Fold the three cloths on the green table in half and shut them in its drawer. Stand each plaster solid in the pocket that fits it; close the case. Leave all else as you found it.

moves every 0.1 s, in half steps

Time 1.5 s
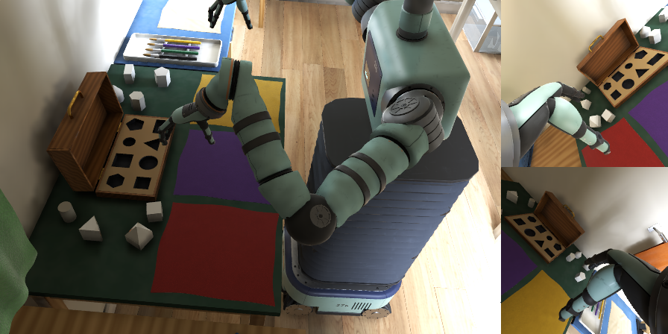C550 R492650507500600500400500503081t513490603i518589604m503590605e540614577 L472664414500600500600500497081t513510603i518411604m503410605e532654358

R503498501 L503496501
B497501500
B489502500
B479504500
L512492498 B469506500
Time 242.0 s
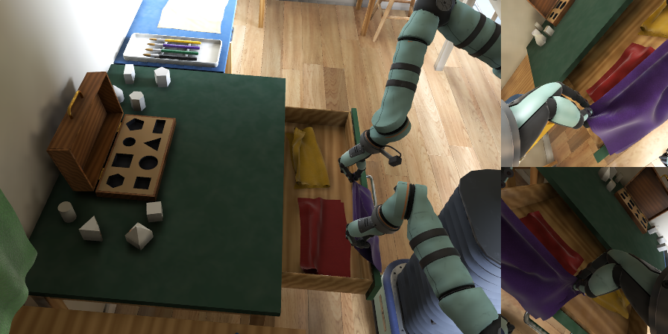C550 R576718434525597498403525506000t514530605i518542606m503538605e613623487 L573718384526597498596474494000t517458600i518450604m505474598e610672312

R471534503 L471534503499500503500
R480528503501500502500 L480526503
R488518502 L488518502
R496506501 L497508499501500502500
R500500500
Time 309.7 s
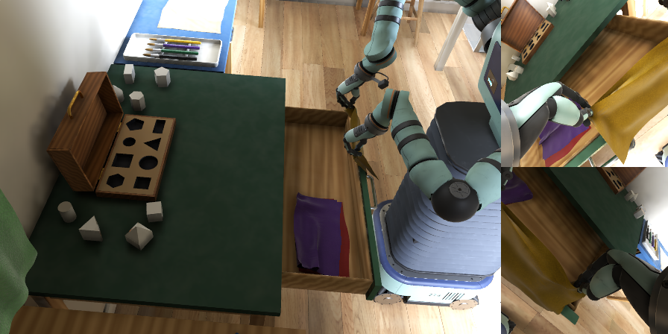C550 R584719508525597499403525506000t506532603i516530600m503543607e618620559 L583719458526597499596474494000t516458601i517449606m505471600e614673385

R461534504499500503500 L460534502499500503500
R461534504 L461534504500500504500
R461534504500500504500 L461534504
R460534502 L460534502501500504500
R460534502 L460534502
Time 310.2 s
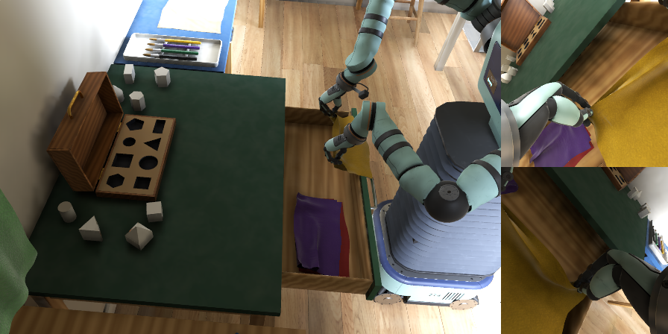C550 R572729508524597499403524505000t506532603i516530600m503543607e613630556 L571730459524597499597476494000t516458601i517449606m505471600e614680389

R461534504501502504500 L460532502500500504500
R461532504500502506500 L463532504500500506500
R463532504500500506500 L465532503500500506500
R465532503500500506500 L465532503500500506500
R467530502500500506500 L465530503501500508500
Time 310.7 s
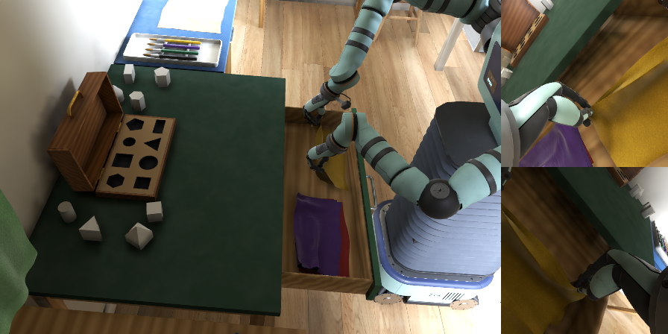C550 R561739509520598499402520506000t506532603i516530600m503543607e610640552 L559740460520598498598480494000t516458601i517449606m505471600e614685395

R469526503500500506500 L467526502501500508500
R471522503499500509500 L471522503500500506500
R473518502499500509500 L475518503501500508500
R475516503500500506500 L475514503501500508500
R479512502500500506500 L479512502500500506500
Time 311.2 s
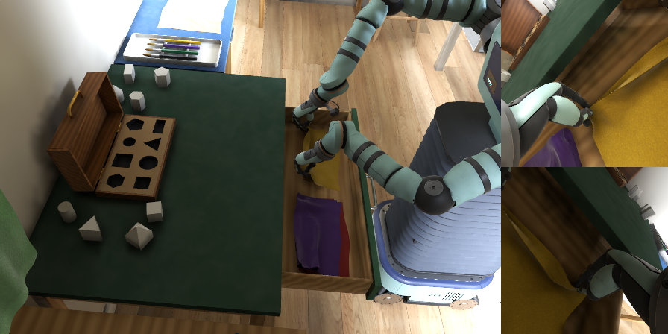C550 R553746510514599499401514506000t506532603i516530600m503543607e609649549 L551746460514599499599486494000t516458601i517449606m505471600e614688400

R485510501 L484508502
R493504503 L492502501501500504500
R498498501501500502500
L502496499
hold
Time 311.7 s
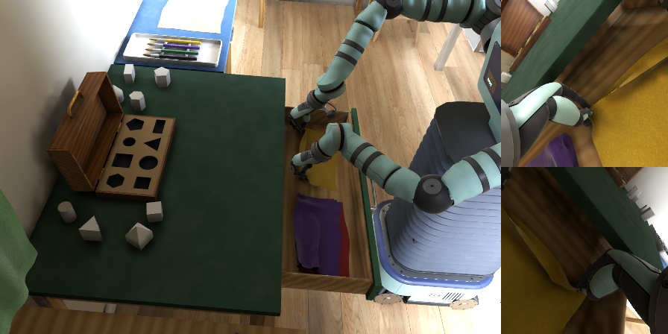C550 R551747510512599499401512506000t506532603i516530600m503543607e609651548 L549747460512599500599488494000t516458601i517449606m505471600e614689401

hold
hold
R503496501499500503500t512535480i498486490m502483490 L503498501499500503500t502473481i499528485m500501498
R503496501500500506500t509519492i500502499m501496495 L501498502500500504500t499490494i500515494m499489503
R500498500500500506500t507497501i501520505m500513500 L500496500500500506500t497513502i500499499m499478505
R500498500500500506500t507488502i501527505m500515498 L500496500500500506500t496522503i500493499m499476505
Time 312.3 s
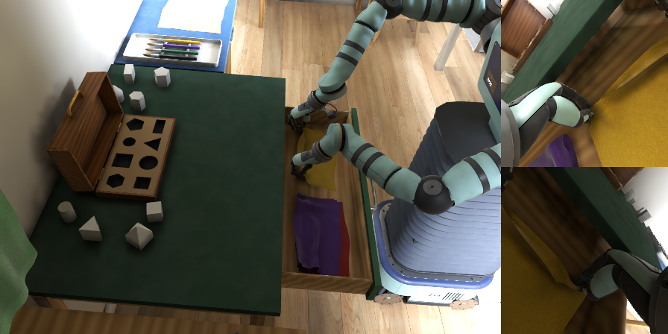C550 R550747510509600499401509506000t506534602i517538602m503549606e609651548 L548747461508600499599492494000t516462602i518449605m504459602e614690401

R500498500500500506500t509484503i501528504m500515499 L500498500500500506500t495524503i499492500m500479504
R501498502500500506500t506486502i501519501m500508499 L500498500t497518502i500491500m500480502
R501498502t501495500i501506500m500503500 L500498500501500504500t499506500m500487501
R501498502500500504500 L498498501500500506500i500499500m500496500
R500498500500500506500i500497500m500499500 L498496501500500506500t501498500i500501500m500503500
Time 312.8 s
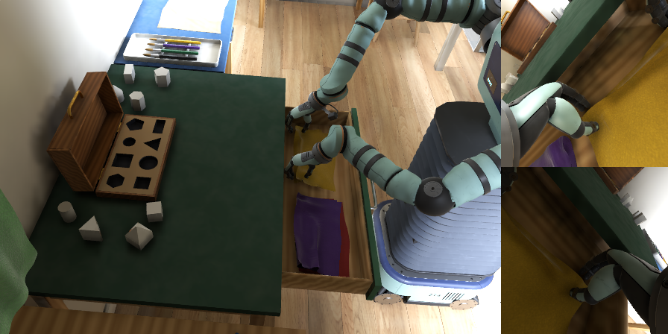C550 R549748510504600499400504506027t513520604i518560605m503559605e609652549 L547748461504600500600496494030t512481604i518440605m504437605e615690400

R500498500500500506500 L501496502500500506500i500502500
hold
hold
hold
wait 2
R504486500 L502486499
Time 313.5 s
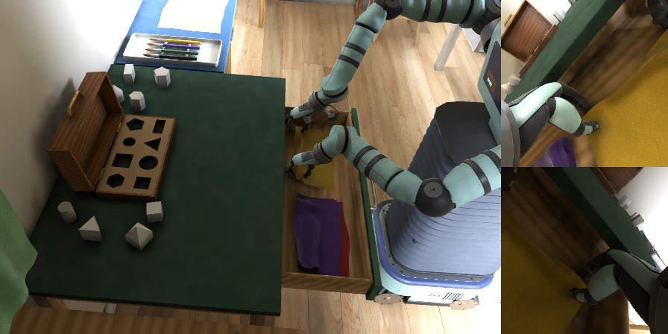C550 R549748510502600500400502506026t513519604i518558605m503559605e609652549 L547748461502600500600498494026t513480604i518441605m504441605e615691400

R504474500 L504474499
R504466500 L504466499
R504464500 L504464500
R507464502e501472497 L507464502
R509462501501500497500 L509462501499500498500
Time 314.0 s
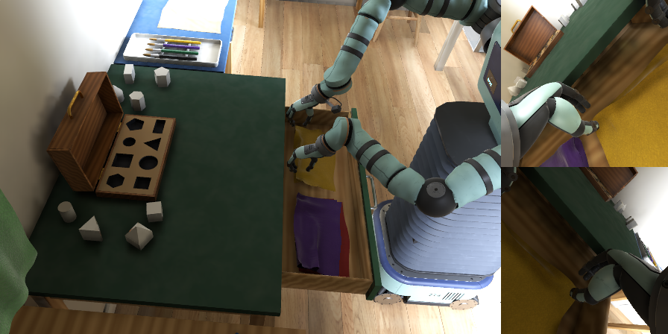C550 R550739510502600500400502506026t513519604i518558605m503559605e609645550 L548739461502600500600498494026t513480604i518441605m504441605e614688398

R515454499500500494500 L513454499500500494500
R521446498499500492500 L521446498499500492500
R530442499501500491500 L529442497499500492500
R536442499501500491500 L535442497500500489500
R544444498499500492500 L544444498499500492500
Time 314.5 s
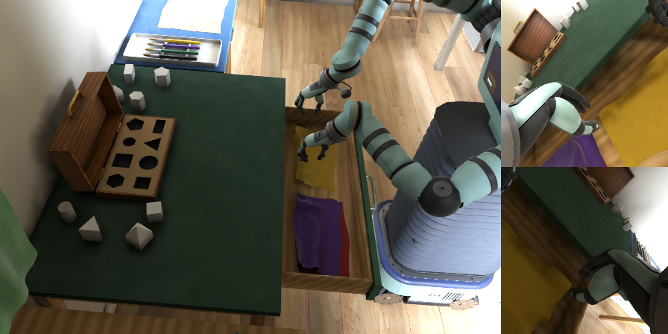C550 R557724510509600500401509506026t513520604i518558605m503559605e612632553 L555725460509600500599491494026t513480604i518441605m504441605e613682394

R552448497499500492500 L551448498500500494500
R552456497500500494500 L552456497500500494500
R550464496500500496500 L551464498500500494500e498474484
R540476498500500496500 L538474498
R525486499 L525484499499500496500
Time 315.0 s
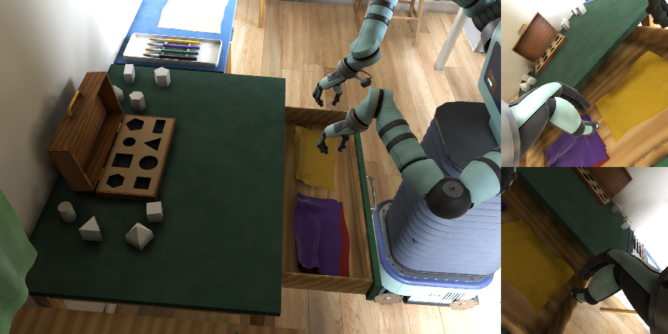C550 R569715509513599499401513506026t513520604i518558605m503559605e617621556 L567715459513599499599487494026t513480604i518441605m504441605e613676389

R513492499 L515492499
hold
R503498501
hold
Rt500499500i500501500m500501500
R496506500500500504500
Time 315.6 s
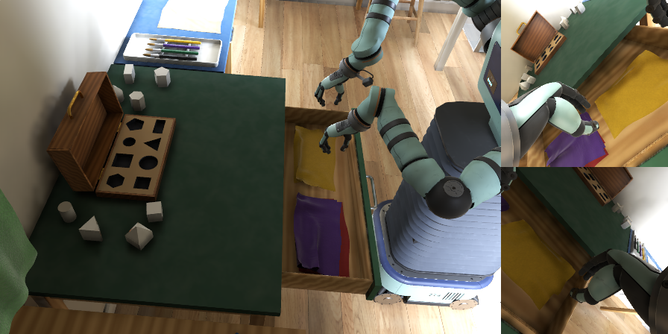C550 R570715509513599499401513506027t513519604i518559605m503559605e617620557 L568715459514599499599486494026t513480604i518441605m504441605e613675388

R488516496500500511500
R479526491502500516500
R472536489502500521500
R470542488500500523500
R469542486501500525500
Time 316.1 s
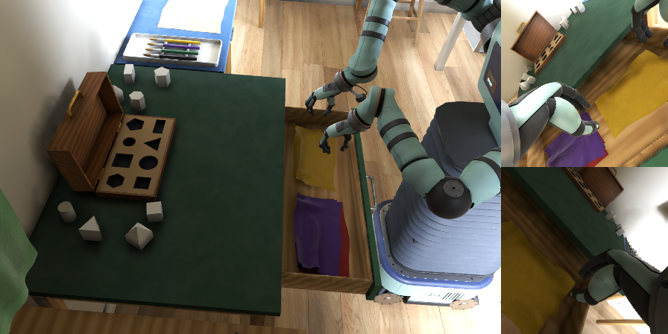C550 R562725506496600500400496506028t513519604i518559605m503559605e613628552 L568715459514599499599486494026t513480604i518441605m504441605e613675388

R470542488501500525500
R472538489500500523500
R479528491501500519500
R487518494501500513500
hold
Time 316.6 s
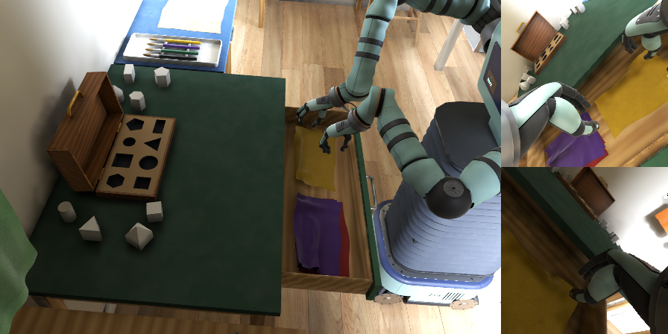C550 R555734503480598501402480506028t513519604i518559605m503559605e609640547 L568715459514599499599486494026t513480604i518441605m504441605e613675388

hold
R503498501
hold
hold
hold
R495504508
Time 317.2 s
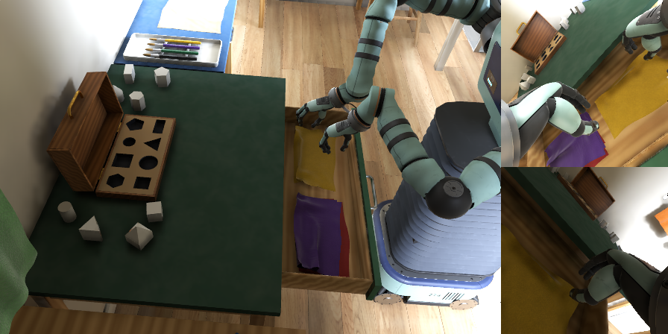C550 R555734503480598501402480506028t513519604i518559605m503559605e609640547 L568715459514599499599486494026t513480604i518441605m504441605e613675388

R487512516
R484520519
R483526517
R487528511
R491526505
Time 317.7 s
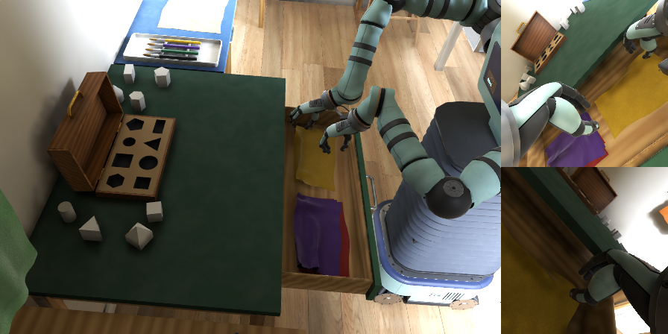C550 R550741507480598501402480506028t513519604i518559605m503559605e609647548 L568715459514599499599486494026t513480604i518441605m504441605e613675388

R493524503501500502500
R496524501
R498522501e498520484
R500516500e499512481
R502506499e500508489
